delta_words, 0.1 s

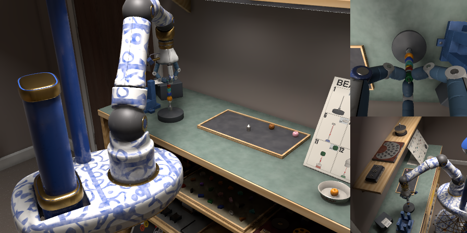R -55 538 1497, 0 100 0, -27 0 96, 11, tips 0 -13 131, 12 7 132, -13 6 132. Base. Camera 694, -2 42 91, 100 5 0

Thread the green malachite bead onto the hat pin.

R up 7 open 6t500495500i504502500m496503500
